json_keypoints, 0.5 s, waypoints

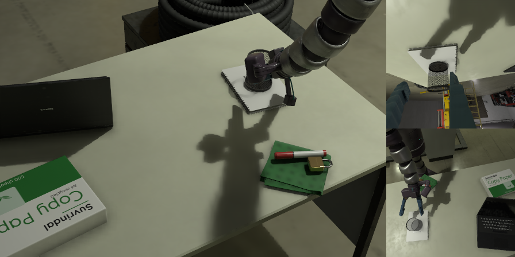R 527 -495 100, 45 -55 -71, 77 64 -1, 112. Camera 373 873 1127, 18 -72 -67, -97 -26 2
{"arm": {"points": [473.0, -430.0, 184.9, 475.9, -537.8, 100.5, 577.5, -453.2, 99.4]}}

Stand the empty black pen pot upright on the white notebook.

{"arm": {"points": [447.7, -399.9, 239.2, 440.3, -492.1, 138.2, 540.0, -405.4, 138.2]}}
